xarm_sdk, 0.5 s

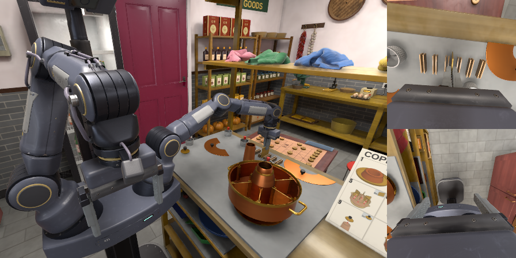R 375 -39 1172, 0 0 -100, 0 -100 0, 110. L 153 813 923, 0 0 -100, 100 -2 0, 2. Base. Camera 664 -105 1458, -73 56 -40, 61 79 -1
right.set_servo_cartesian([374.8, -38.9, 1172.5, 179.9, 0.0, 0.0])
right.set_gripper_position(850)
left.set_servo_cartesian([152.7, 812.7, 923.3, -179.9, 0.2, 89.1])
left.set_gripper_position(18)
base.move(0.0, 0.0, 0.0)

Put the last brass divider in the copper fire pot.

right.set_servo_cartesian([374.6, -38.9, 1172.5, 180.0, 0.0, 0.0])
left.set_servo_cartesian([164.7, 778.9, 986.7, -180.0, -0.2, 97.6])
left.set_gripper_position(3)
